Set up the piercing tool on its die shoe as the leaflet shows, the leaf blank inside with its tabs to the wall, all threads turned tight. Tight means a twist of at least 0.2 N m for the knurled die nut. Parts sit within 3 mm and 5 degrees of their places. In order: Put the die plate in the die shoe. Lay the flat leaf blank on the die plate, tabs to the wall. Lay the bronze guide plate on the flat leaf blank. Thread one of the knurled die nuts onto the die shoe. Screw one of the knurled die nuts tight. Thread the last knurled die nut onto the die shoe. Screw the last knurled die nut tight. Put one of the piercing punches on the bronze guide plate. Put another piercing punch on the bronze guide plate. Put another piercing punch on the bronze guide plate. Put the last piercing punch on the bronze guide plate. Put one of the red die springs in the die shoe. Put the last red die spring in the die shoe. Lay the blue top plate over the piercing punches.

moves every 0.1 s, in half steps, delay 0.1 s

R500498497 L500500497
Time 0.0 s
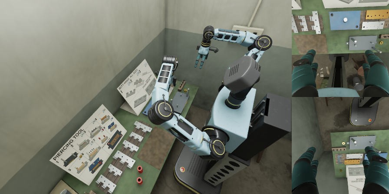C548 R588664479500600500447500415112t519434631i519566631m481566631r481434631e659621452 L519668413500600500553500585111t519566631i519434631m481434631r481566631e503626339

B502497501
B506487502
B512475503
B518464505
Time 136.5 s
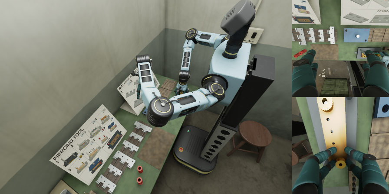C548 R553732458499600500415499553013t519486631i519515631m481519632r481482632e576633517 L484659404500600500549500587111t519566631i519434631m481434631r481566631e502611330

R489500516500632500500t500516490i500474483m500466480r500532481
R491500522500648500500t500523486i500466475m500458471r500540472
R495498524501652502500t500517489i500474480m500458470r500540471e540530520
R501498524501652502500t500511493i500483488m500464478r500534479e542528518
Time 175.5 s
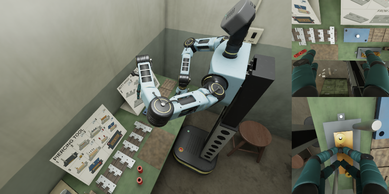C548 R550726441500600500418500557008t519488631i519512631m481507629r481493629e573648509 L484659404500600500549500587111t519566631i519434631m481434631r481566631e502610330

R503510500r500498501
R503508500i500497499m500502501
Rt500501499i500498499
Rr500498500
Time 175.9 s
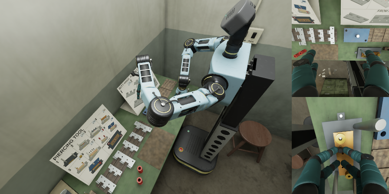C548 R550728441500600500418500557009t519488632i519513631m481509630r481492630e573648509 L484659404500600500549500587111t519566631i519434631m481434631r481566631e502610330

Rm500501500
hold
Rt500503499i500495498m500498499r500502499
Rt500504499i500494498m500497499r500504499
Rt500501500i500498500m500499500r500501500
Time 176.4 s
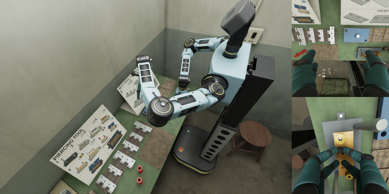C548 R550728441500600500418500557009t519488631i519513631m481509630r481491630e573649509 L484659404500600500549500587111t519566631i519434631m481434631r481566631e502610330

Rt500499500i500501500m500502500r500498500
Rt500496500i500504500m500505501r500494501
Rt500495500i500505500m500506501r500494501
Ri500504500
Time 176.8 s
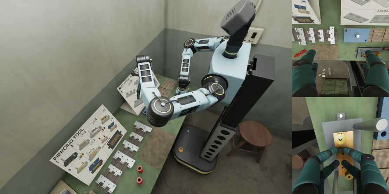C548 R550728441500600500418500557013t519486631i519515631m481511630r481489630e573648509 L484659404500600500549500587111t519566631i519434631m481434631r481566631e502610330

Ri500501500m500504500r500496500
Rm500503500r500497500
R503498500
R503488500r500498501
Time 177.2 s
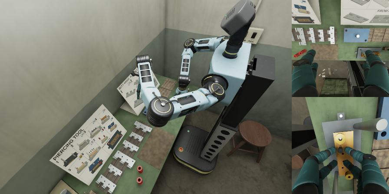C548 R550728441500600500418500557018t519483631i519517631m481515631r481485630e573648509 L484659404500600500549500587111t519566631i519434631m481434631r481566631e502610330

R504474502m500501501
R507456512
R509444528t500498500i500502500m500503500r500498500
R521446560r500498500
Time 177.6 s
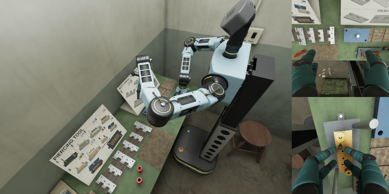C548 R550723442500600500418500557018t519483631i519517631m481517631r481483631e574647510 L484659404500600500549500587111t519566631i519434631m481434631r481566631e502610330

R530456593
R538474619
R544486630
R546496636
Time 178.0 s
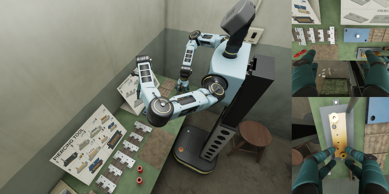C548 R554717457499600500418499557022t519481631i519519631m481519631r481481631e584640521 L484659404500600500549500587111t519566631i519434631m481434631r481566631e502610330

R546500636
R544502637
R543502636
R543506636
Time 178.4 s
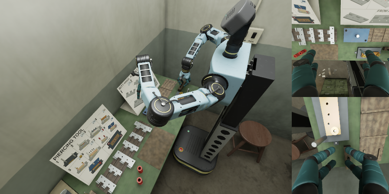C548 R561716479499600499418500557022t519481631i519519631m481519631r481481631e607634531 L484659404500600500549500587111t519566631i519434631m481434631r481566631e502610329

R545510634
R541524622
R536538606
R526544573
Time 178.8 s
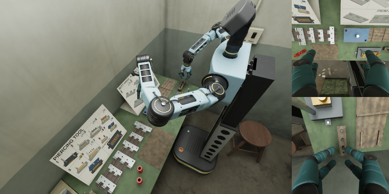C548 R568719501500600499418500557022t519481631i519519631m481519631r481481631e628630532 L485658404500600500549500587111t519566631i519434631m481434631r481566631e502610330

R516540541
R508526517
R502514503
hold
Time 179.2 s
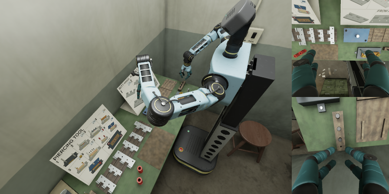C548 R570725508500600500418500557022t519481631i519519631m481519631r481481631e633631531 L484659404500600500549500587111t519566631i519434631m481434631r481566631e502610330

hold
hold
R499504496
R496512491
R492524483
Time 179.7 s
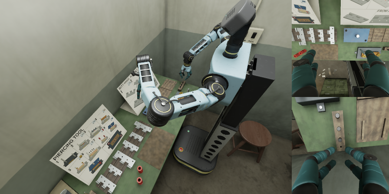C548 R570726508500600500418500557022t519481631i519519631m481519631r481481631e632631531 L484658404500600500549500587111t519566631i519434631m481434631r481566631e502610330

R490534480500502500500e461512505
R492540483e458510504
R496542488e464512502
R500536493
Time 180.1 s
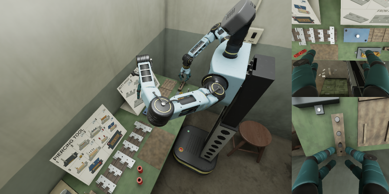C548 R569731506500600500418500558022t519481631i519519631m481519631r481481631e627633532 L484659404500600500549500587111t519566631i519434631m481434631r481566631e502611330

R502528496
R502518499
hold
hold
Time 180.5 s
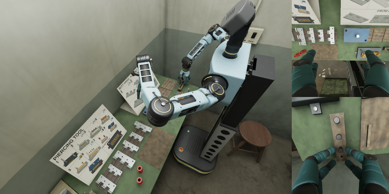C548 R569736505500600500418500558022t519481631i519519631m481519631r481481631e623635532 L484658404500600500549500587111t519566631i519434631m481434631r481566631e502611330

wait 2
R503498500
R503498500498498501500t500506500i500495500m500496500r500505500
R503498500
Rt500506500i500495500m500496500r500505500
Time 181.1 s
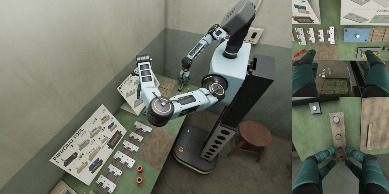C548 R569737505500600500418500558020t519482631i519518631m481519631r481482631e623635532 L484659404500600500549500587111t519566631i519434631m481434631r481566631e502611330

Rt500504500i500496500m500496500r500504500
Rt500502499i500498499m500498499r500502499
Rt500505498i500493497m500494498r500507497
Rt500508496i500488495m500490496r500511495
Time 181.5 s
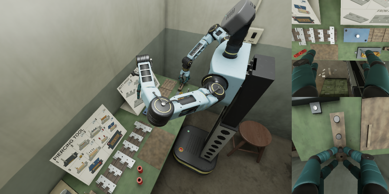C548 R569736505500600499418500557010t519488631i519514631m481514631r481487631e624635532 L484658404500600500549500587111t519566631i519434631m481434631r481566631e502611330

Rt500509497i500487495m500489496r500512496
R502498499t500508497r500508497
R502488499
R502474499
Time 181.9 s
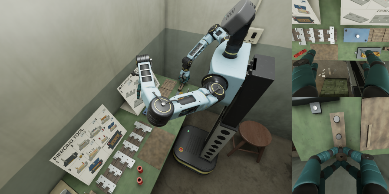C548 R569736505500600499418500557007t519489631i519512630m481507628r481495628e624635532 L484658404500600500549500587111t519566631i519434631m481434631r481566631e502611330

R501450494
R497430487502498499500
R491420462500494500500
R480420435500492500500
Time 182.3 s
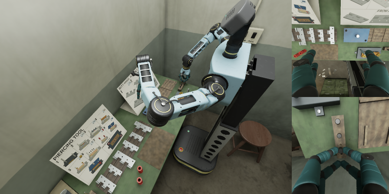C548 R569730505500600499418500557007t519489631i519512631m481507628r481495628e627633532 L484659404500600500549500587111t519566631i519434631m481434631r481566631e502611330

R473436405499488498500
R467454387500486497500
R464472377499484498500e386508496
R464482374500484500500e372508487
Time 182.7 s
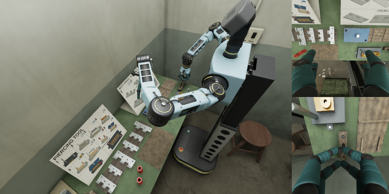C548 R564719492500600500415500552007t519489631i519512631m481507628r481495628e621631532 L485658404500600500549500587111t519566631i519434631m481434631r481566631e502611330

R464488374500484500500e369514477
R464490374500482500500
R464496371498482501500
R464504374498484501500
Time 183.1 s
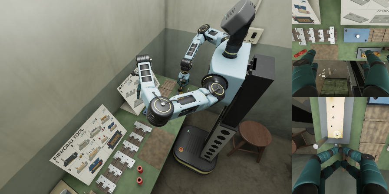C548 R558716471500600500410500544007t519489631i519512631m481507628r481495628e599634529 L484659404500600500549500587111t519566631i519434631m481434631r481566631e502610330

R469518387498486501500
R474530407498488501500
R484536439
R493534468
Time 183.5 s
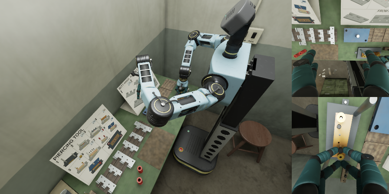C548 R552718452501600501407501536007t519489631i519512631m481507628r481495628e580640518 L484659404500600500549500587111t519566631i519434631m481434631r481566631e502610330

R499524488
hold
R503504500
hold
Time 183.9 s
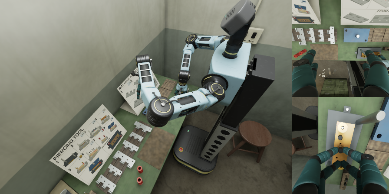C548 R551723447500600500406500534007t519489631i519512631m481507628r481495628e577643515 L484659404500600500549500587111t519566631i519434631m481434631r481566631e502610330

hold
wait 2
R503502500
R503504500
R503506500
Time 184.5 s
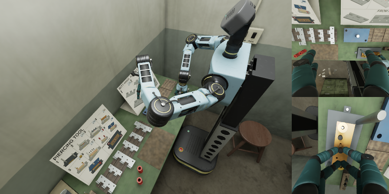C548 R551723448500600500406500534007t519489631i519512631m481507628r481495628e577643515 L484659404500600500549500587111t519566631i519434631m481434631r481566631e502611330

R501508502
R501510502
R503512500
R503508500
